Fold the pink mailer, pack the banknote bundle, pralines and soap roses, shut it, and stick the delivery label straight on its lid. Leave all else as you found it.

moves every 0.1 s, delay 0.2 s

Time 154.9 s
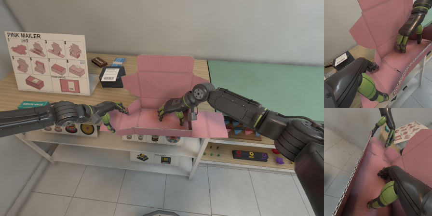C548 R513639355500600501405500530084t516498625i521596625m504596625r488597622l472597606e586581295 L453632349531595507464518409083t515502624i521405627m504404625r488403622l472403606e378560280 E507548

L498500490510486498500t500503500m500499500
L499501490511485498500i500502499m500499500
Rm500506501 L501500491511485499500t500499500i500499500
L504500495510485500500t500500499i500503500
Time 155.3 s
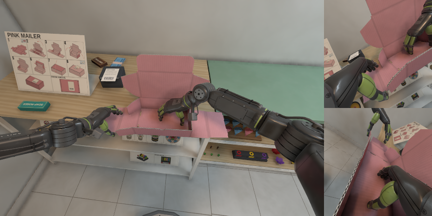C548 R512639355500600502405499530084t515498624i521596625m504597626r488597622l472597606e586581295 L451632345530592527484533407084t515502625i521401625m504404625r488403622l473403606e374566270 E507548

L507501498509484500500t500501500
Rt503505501m501506501 L508501499508483501500t500502500
L508501501507484502500
L506502508505488501500
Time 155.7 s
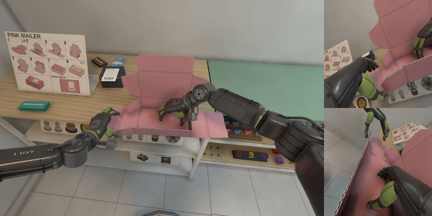C548 R513639355500600502405499530084t515498624i521596625m504596626r488597622l472597606e586581295 L453632343522586547506547412084t515502624i521404625m504404625r488403622l473403606e376574270 E507548

L504502516503493499500
L503501522
L503500524501500498500t500499500
Rt502505501m501506500 L507500524499501497500
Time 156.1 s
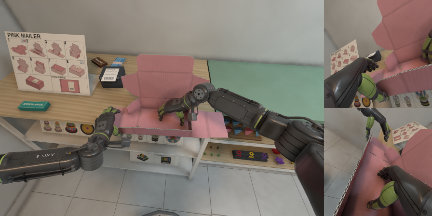C548 R512639355500600501405499530084t516498624i521596625m504596626r488597622l472597606e586581295 L455632348514582555519552417084t515503624i521404625m504404625r488403622l473403606e383584275 E507548

L511501522497502497500e508502514
L517501519495505499500e508500517
Rm501505501 L522502514493508501500t501498500e509498517
L526503509490511502500t501498500
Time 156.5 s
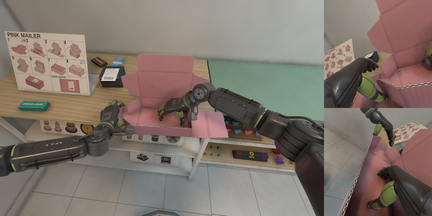C548 R513639355500600501405500530084t515497624i521596625m504596625r488597622l472597606e586581295 L458632357519583552518549415085t514503624i521404625m504404625r488403622l473403606e386585280 E507548

L529503505488512504500t502499500
L530503500487511505500
L530503497487509507500t503506500i501494500m500495500r500495500l500496498
L531503496487506509500t503508500
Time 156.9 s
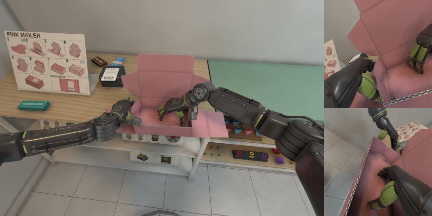C548 R513639355500600501405500530084t516497624i521596625m504596625r488597622l472597606e587581295 L469634360521591536502536407082t513500624i520404625m504404625r488403622l473403606e391583287 E507548

Rt501506501 L533504496488502510500t503509500i503494500m500495500r500495500l500496498
L530504497489499510500t504511497i503491497m500493500r500494500l499495497e535499529
L525503497491497509500t504510497i502492497
L514501498495498506500t502509497i501493497m500496500
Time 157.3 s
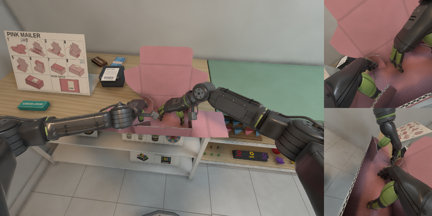C548 R512639355500600501405500530084t516497624i521596625m504596625r488597622l472597606e586581295 L482636358511598517493518402095t515508624i521398625m504399625r488398622l473399604e401583298 E507548

Rt501506500m500506501 L504500499498499502500t502505498
L499500499t501504498i500498499
Li500501500
Lt501504498i499504501
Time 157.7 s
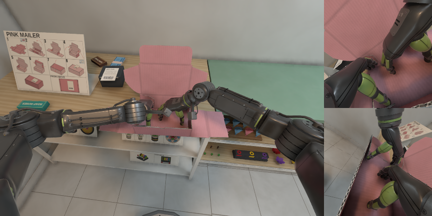C548 R512638355500600501405500530084t516498624i521596625m504597625r488597622l472597606e586581295 L486636357504599511495511401096t517514623i522391622m504394626r488393622l472395602e410582305 E507548

Rt501506501m500505501 Lt500504498i499506502
Lt500504499i499507503
Lt501504499i499507503
Rt500506502m500504502 Lt499503499i499507502
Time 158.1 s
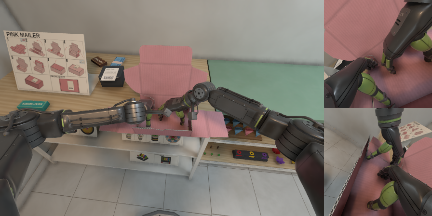C548 R512638355500600501405499530084t515498624i521596625m504597625r488597622l472597606e586581295 L486636357504599511495511401096t517513622i521396624m504394626r488393622l472395602e410582305 E507548

hold
Rm501504502 Li500497500
Lt498503499i501492498
Li501492498
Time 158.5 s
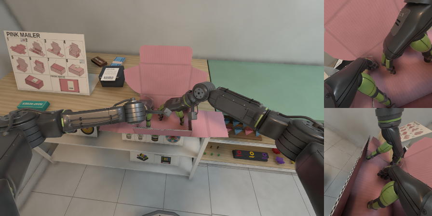C548 R512638355500600501405499530084t515498625i521596625m504596625r488597622l472597606e586581295 L486636357504599511495511401096t517513623i520404626m504394626r488393622l472395602e410582305 E507548

Lt498502499i500494499
Lt498502499i500496499
Rm501505501 L498500500i500497499
Rt500506500 L490500501498500500500
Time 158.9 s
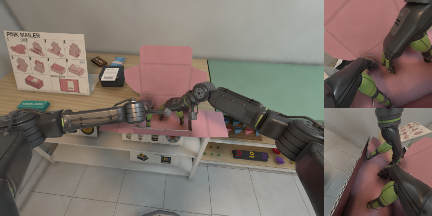C548 R512638355500600501405499530084t515498625i521596625m504596626r488597622l472597606e586581295 L486636357504599511495511401096t516513623i521395625m504394626r488393622l472395602e410582305 E507548

L480500501495500499500i500498499
L474500502493499499500
L473499501494499499500t499501499
L472497501496500499500
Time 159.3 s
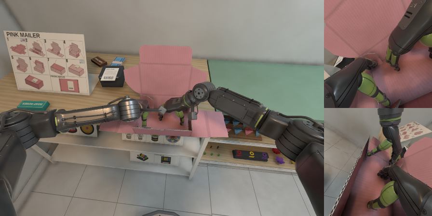C548 R512638355500600501405499531084t515498624i521596625m504597626r488597622l472597606e586581295 L480636357504600506495506400096t515514622i521395624m504394626r488393622l472395602e406581303 E507548

Rm501504500 L474495500499502499500t500500499i501495498e479488488
L484497500t501499501i500497499
hold
L500499500t501499501
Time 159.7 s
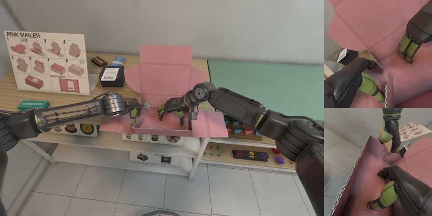C548 R512639355500600501405499531084t515497624i521596625m504596625r488597622l472597606e587581295 L469635357506600501495502400096t514514621i521396625m504394626r488393622l472395602e398577299 E507548

hold
L500499500
Rt500507501 L494498500500500499500
Rm501503502 L485495499501501499500
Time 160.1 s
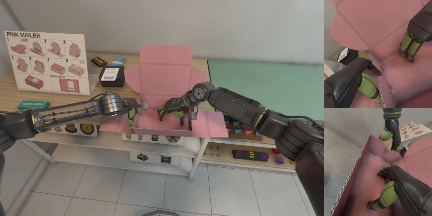C548 R512639355500600501405500531084t515497624i521596625m504597625r488597622l472597606e586581295 L469635357506600501494502400096t515513623i521394624m504394626r488393622l472395602e397576298 E507548

L485495499502502499500
hold
L500500500500500500500
Rt500507502
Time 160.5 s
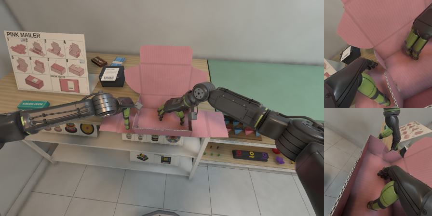C548 R512639355500600501405500531084t515497624i521596625m504596625r488597622l472597606e586581295 L464634357507600503493504400096t515513623i521394624m504394626r488393622l472395602e393575295 E507548

hold
L491495501499503498500
L479489503498506496500
L468482506497510494500
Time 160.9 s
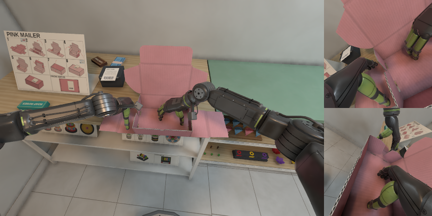C548 R512638355500600501405500531084t515497625i521596625m504596625r488597622l472597606e586581295 L464634357507600503492503400096t515513623i521394624m504394626r488393622l472395602e392575294 E507548

L461477509496513492500
Rt500507500 L464472517495515493500
L474468527494516496500
Rt500507500 L484466534494517499500
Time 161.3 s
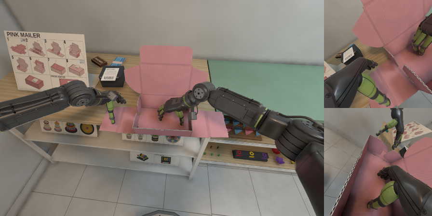C548 R512639355500600501405500531084t515497625i521596625m504596625r488597622l472597606e587581295 L450626360516599495477499403096t515513623i521394624m504394626r488393622l472395602e384567287 E507548

L490467537495518500500
L493468536495518501500
Rt500508501 L493469535495517501500
L500473530496515501500
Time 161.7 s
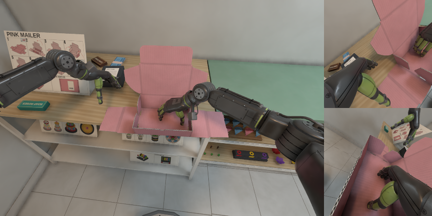C548 R512639355500600501405499531084t515497624i521596625m504596625r488597622l472597606e587581295 L443612374516597483453492412096t515513623i521394624m504394626r488393622l472395602e388563293 E507548

L512479521497511501500
L524486512499506501500
L531493504500502501500e516493511
L532496498
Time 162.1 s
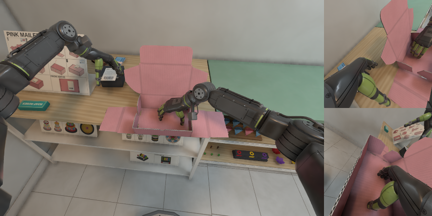C548 R512639355500600501405499531084t515497624i521596625m504596625r488597622l472597606e587581295 L445601385511596474437486424096t515513623i521394624m504394626r488393622l472395602e404558308 E507548

L529497493
Rt499509501 L520496488500500500500
L508496483
L500495479
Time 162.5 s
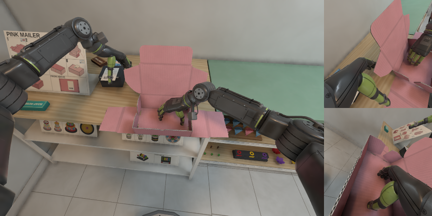C548 R512638355500600501405499531084t515497624i521596625m504596625r488597622l472597606e586581295 L458599384510596474436486424096t515513623i521394624m504394626r488393622l472395602e408557311 E507548

L497494478
L496495483
L494496490
Rt499509502 L486498497
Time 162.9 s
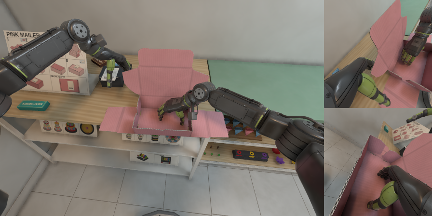C548 R512638355500600501405499531084t515497624i521596625m504596625r488597622l472597606e587581295 L458597375510596474436486424096t515513623i521394624m504394626r488393622l472395602e401557306 E507548

L473501504
L465505503501499500500t500492502i500502501m500501500r500505500l500504502e488499491
L466508496503497499500t500480504i500508502m500504500
L478511488507493499500t500492502i500502501m500501500
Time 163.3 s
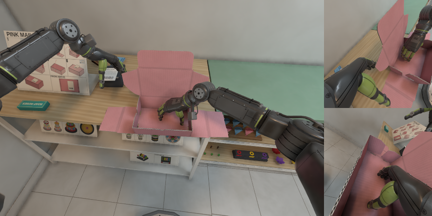C548 R512638355500600501405500531084t515498625i521596625m504596625r488597622l472597606e586581295 L450597375510596474436486424096t515513623i521394624m504394626r488393622l472396602e397557304 E507548

L496515480510489498500t500485502i500508502m500505500
L510517475512488497500t500508499i500499500m500503500l501502502
Rt499508500 L514518473513487497500
L514518473513487497500
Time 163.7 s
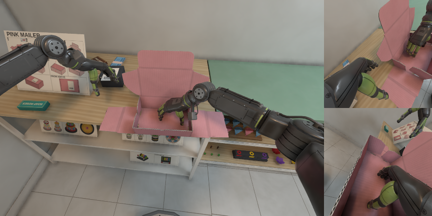C548 R513638355500600501405500531084t515498625i521596625m504596625r488597622l472597606e587581295 L444603369515598487446497416083t515497626i521401626m504398625r488398622l472399604e387558293 E507548

L514518473512487497500t500504499l500499499
L515518474512488497500
L515518475512488497500
L514516477512487497500t500496500i500502500m500505500r500504500l500503502
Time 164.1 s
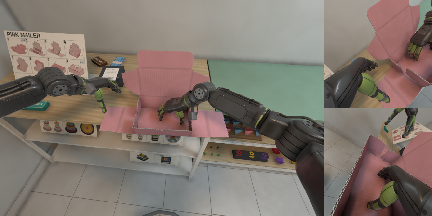C548 R512639355500600501405499531084t515497624i521596625m504596625r488597622l472597606e587581295 L449611358519598510463516408094t515507625i521398626m504399625r488398622l473401605e378560279 E507548

Rt499508501 L513513480512487498500e501521493
L513510483512487499500i500503500
L513508485513486500500t500498500i500504500r500502500
L514506486513485500500t500492501m500502500
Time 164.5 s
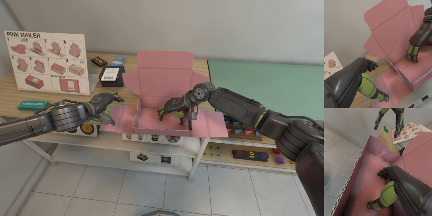C548 R512638355500600501405499531084t515497624i521596625m504596625r488597622l472597606e587581295 L455617348519593530481534408087t515503625i521401626m504403625r488402622l472402606e376566274 E507548

L514507486512486500500t500499500m500501500
L518507488510488500500t500491501i500503501m500503500r500505500l500504502
L525505491508491500500t500501499i500501500m500503500r500502500l500503501
Rm501503502 L530504494504494501500t500499499i500502499m500505500r500504500l500504502
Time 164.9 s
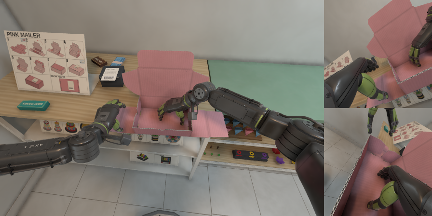C548 R512638355500600501405499531084t515498624i521596625m504596625r488597622l472597606e587581295 L461620342511586550500551414080t515499625i521405626m504405625r488403622l472403606e381580276 E507548

Rt500508502 L529503499t500500499i500506499m500505500r500504500l500503501e529524518
Rm501502502 L523500505t500497500i500502500m500504500e522512516
L514497511t500498500m500501500r500504500l500502501
Rt500508501 L504498510502501500500t500487500i500505500m500503499
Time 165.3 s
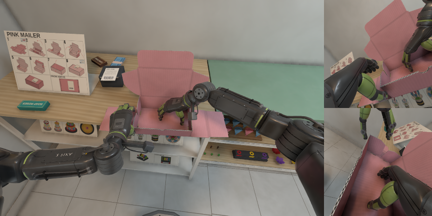C548 R512638355500600501405499531084t515498625i521596625m504596626r488597622l472597606e586581295 L473621341506583556506556417072t515497624i521410625m504410625r488409622l473408608e393594283 E507548

L497500500506502501500t501477499i500512500m500506499r500505500l500504501
L488503490509502502500t501475498i500513500
Rt500507500 L476505487511502502500t500508500i500497500m500498501r500499500l500499500
Rm502502500 L464506489512502502500t499519500m500496501l500498500
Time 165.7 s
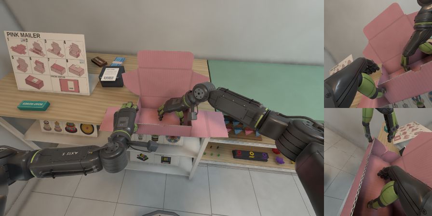C548 R512638355500600501405499531084t515498625i521596625m504596626r488597622l472597606e586581295 L474621342506580560504560420052t515482624i521417626m504415625r488413622l473412609e396595284 E507548

L454507492512502502500t499519500e466473471
Rt500507501 L449508494512502502500t500507500l500499500e468468472
L448508495512502502500e475470473
L454513497513501502500t500499500e484481480
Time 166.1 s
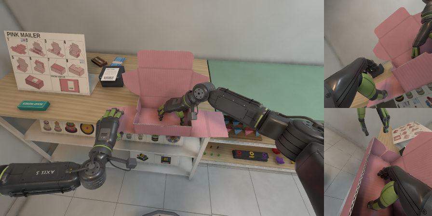C548 R512638355500600501405500531084t515497624i521596625m504596625r488597622l472597606e586581295 L457623338506568573499574432068t515495624i521412626m504412626r488411622l473411609e384588273 E507548

L465522500515500501500t500499500e497500491
Rm502502502 L478528503515500500500
L490530505513500500500
L498525504510500500500
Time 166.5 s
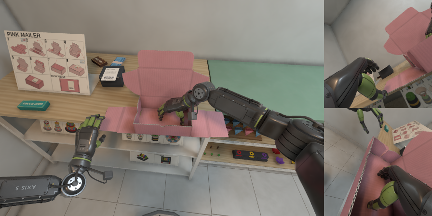C548 R513639355500600501405500531084t515497624i521596625m504596625r488597622l472597606e587581296 L439630337506551586497586449068t515494624i521412626m504412626r488411622l473409609e377581265 E507548

L501512502
hold
Rt500508501
hold
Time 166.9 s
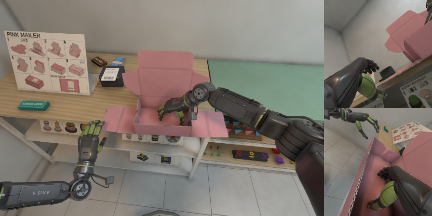C548 R512639355500600501405499531084t515497624i521596625m504596625r488597622l472597606e587581295 L438638338507541591497591460068t515494624i521412626m504412626r488411622l473409609e382590266 E507548

hold
L500500501
L500500502
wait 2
Rm501502501
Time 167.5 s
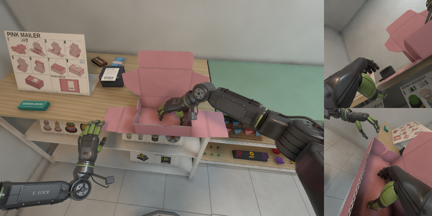C548 R512639355500600501405499531084t515497624i521596625m504596625r488597622l472597606e587581295 L437638339507541591497591459068t515494624i521412626m504412626r488411622l473409609e382590266 E507548

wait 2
Le500504494
Le500507486
Rm501502502 Le500509482
Le501509482
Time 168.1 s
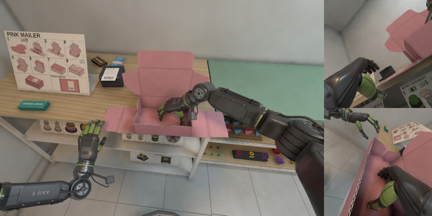C548 R512639355500600501405500531084t515497624i521596625m504596625r488597622l472597606e587581295 L437638339507541591497591459068t515494624i521412626m504412626r488411622l473409609e381590265 E507548

Le501510482
Le502510481
Le503510480
Rt500508501 L500499501e505511479
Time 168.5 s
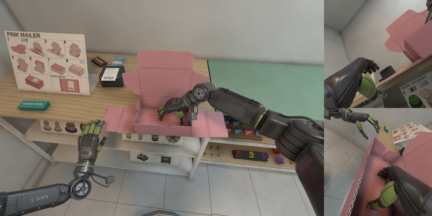C548 R512638355500600501405499531084t515497624i521596625m504596625r488597622l472597606e587581295 L438638339507541591497591459068t515494624i521412626m504412626r488411622l473409609e382594257 E507548

Rm502502501 Le506512479
Le507512479
L500500500e509513478
Le511513477
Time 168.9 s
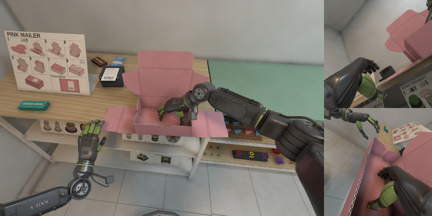C548 R512638355500600501405499531084t515497624i521596625m504596625r488597622l472597606e587581295 L438638339507541591497591459068t515494624i521412626m504412626r488411622l473409609e383598248 E507548

Le513514477
L499499501e512512480
hold
hold
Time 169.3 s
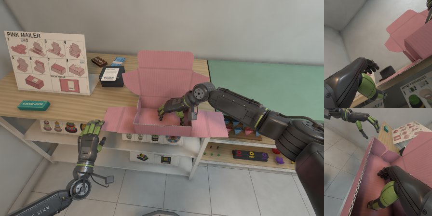C548 R512639355500600501405499531084t515498624i521596625m504596625r488597622l472597606e587581295 L438638339507541591497591459068t515494624i521412626m504412626r488411622l473409609e388604238 E507548

L501500501
Rt501508501
hold
Rt501509501 L501500505500499500500
Rm502501501 L503499515501499500500
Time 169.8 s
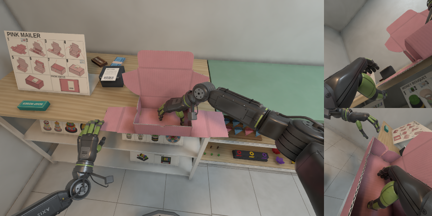C548 R512639355500600501405499531084t515498624i521596625m504596625r488597622l472597606e587581295 L437638339507541591497591459068t515494624i521412626m504412626r488411622l473409609e389605235 E507548

L504498522
L503499523
L502495519500501500500t500504500i500497500m500496500r500496500l500497499
Rt501509502 L501486512500502499500
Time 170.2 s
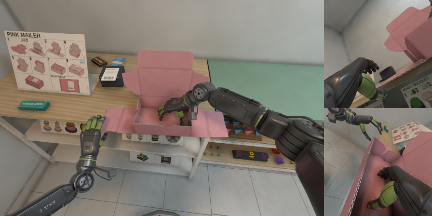C548 R513639355500600501405500531084t515498624i521596625m504597625r488597622l472597606e586581295 L438637345506540591497592460068t515494624i521412626m504412626r488411622l473409609e391608238 E507548

L500478506500503498500
Rm501500502 L501474502499504498500
L504469501499505498500
L509463500499507497500t500499500
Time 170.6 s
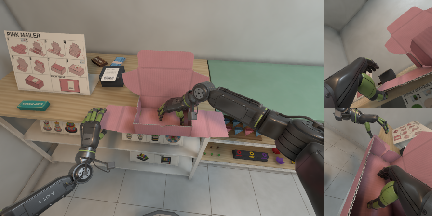C548 R513639355500600501405500531084t515498625i521596625m504596625r488597622l472597606e586581295 L439631350510540591498592460075t515499624i521409626m504408626r488408622l473406608e390607241 E507548

L514459500499507497500
L521459501497505497500t500498500
Rt500508500 L526463501495502496500
L529468501494499495500e506506514
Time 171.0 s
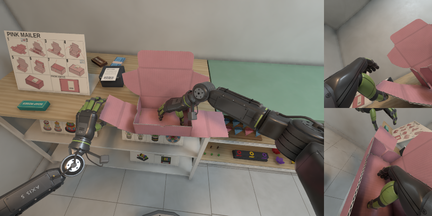C548 R512638355500600501405500531084t515498625i521596625m504596625r488597622l472597606e587581295 L444615350520542589498591458076t515499624i521409626m504408626r488407622l473406608e384600242 E507548

L531474502492496495500e512512521
L531481502490492495500t501498501e522522526
L528492502489490494500e530527525
L524506502489491494500
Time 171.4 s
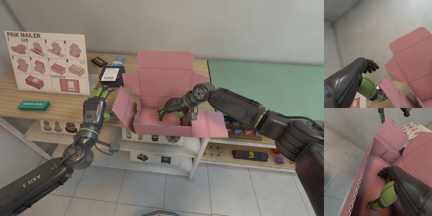C548 R512639355500600501405499531084t515497624i521596625m504596625r488597622l472597606e587581295 L456602350520549585506586449075t514499624i521409626m504408626r488407622l473406608e387603248 E507548

L518519503489494496500t501499500
L512530504491498498500
Rm502501501 L509532504494505501500t501501499
L508527504497512503500
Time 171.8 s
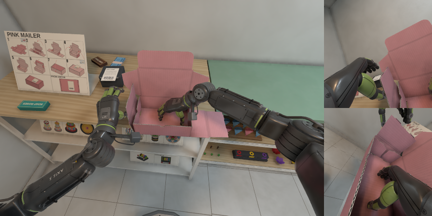C548 R512639355500600501405499531084t515497624i521596625m504596625r488597622l472597606e586581295 L465606351514561578518576438073t515496625i521409626m504408626r488407622l473406608e400614256 E507548

L507518504499517504500
L506511503500518504500t502502500e475478506
L506505502501518504500t502503500
Rt501508502 L505502502501519503500
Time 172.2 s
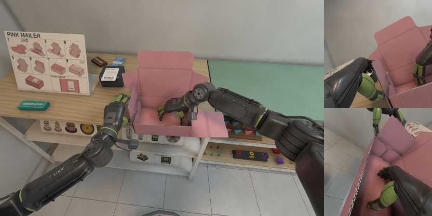C548 R512639355500600501405499531084t515497624i521596625m504596625r488597622l472597606e586581295 L469617352525565572502574433073t514496624i521409626m504408626r488407622l473406608e397611255 E507548

L505501502501519503500t500501500i501500500
L505500502501519503500
Rm501501501 L505500502501519503500t499505500i501494500m500494500r500494500l500495498
Rt500509501 L506500502502519503500i502493499
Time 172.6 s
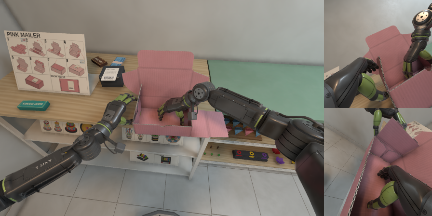C548 R512638355500600501405500531084t515497625i521596625m504596625r488597622l472597606e587581295 L471618352541565564480574436076t516499624i520408626m504408626r488407622l473406608e388602258 E507548

L508500502500519503500i502493499
L509501502497519503500i502496499
Rt501508501 L509501503495518504500t500496501i501502501m500501500r500502500l500502501
L509502503494517506500t500490501i500507502m500503500
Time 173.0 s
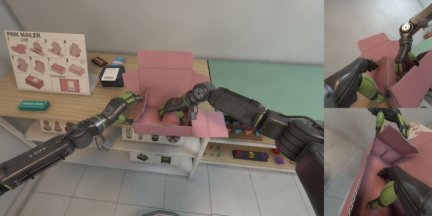C548 R513639355500600501405500531084t515497625i521596625m504596625r488597622l472597606e587581295 L474618352554567550460573445087t515503624i521401625m504403626r488402622l473402606e385596262 E507548

L509502502493514507500t501481501i500512502m500505500
Rm502501502 L508503502493510509500t502473501i500515502m500506500e499466530
L509504502493507511500t503476501i500512501r500505500l500503501e501465529
Rt500508501 L510503502493505512500t503484500i500506500m500502500r500506500l500504502e505464530
